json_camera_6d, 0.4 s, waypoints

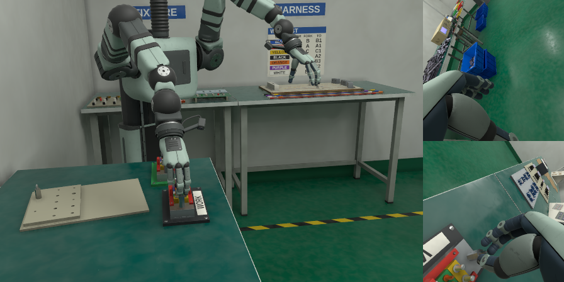R -67 107 871, 3 96 28, 23 26 -94, 8, tips 12 28 104, 20 50 105, 5 48 104, -8 34 48. L 315 -207 1353, 2 96 27, -66 -19 73, 81, tips 13 10 103, 18 -89 104, 3 -89 105, -11 -90 102. Base. Camera 416, -3 -96 -27
{"right": {"position": [-0.067, 0.107, 0.871], "rotation": [0.973, -0.088, 0.212, 0.228, 0.264, -0.937], "gripper": 0.008, "thumb": [0.012, 0.028, 0.104], "index": [0.020, 0.050, 0.105], "middle": [0.005, 0.048, 0.104], "ring": [-0.008, 0.034, 0.048]}, "left": {"position": [0.315, -0.207, 1.353], "rotation": [-0.753, 0.198, -0.627, -0.657, -0.191, 0.729], "gripper": 0.081, "thumb": [0.013, 0.010, 0.103], "index": [0.018, -0.089, 0.104], "middle": [0.003, -0.089, 0.105], "ring": [-0.011, -0.090, 0.102]}, "base": [0.000, 0.000, 0.000]}

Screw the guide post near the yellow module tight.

{"right": {"position": [-0.067, 0.110, 0.871], "rotation": [0.363, -0.265, 0.893, 0.932, 0.080, -0.355], "gripper": 0.014, "thumb": [0.013, 0.026, 0.105], "index": [0.020, 0.053, 0.105], "middle": [0.005, 0.053, 0.105], "ring": [-0.008, 0.034, 0.055]}, "left": {"position": [0.315, -0.207, 1.351], "rotation": [-0.753, 0.199, -0.627, -0.657, -0.191, 0.729], "gripper": 0.081, "thumb": [0.013, 0.010, 0.103], "index": [0.018, -0.089, 0.104], "middle": [0.003, -0.089, 0.105], "ring": [-0.011, -0.090, 0.102]}, "base": [0.000, 0.000, 0.000]}
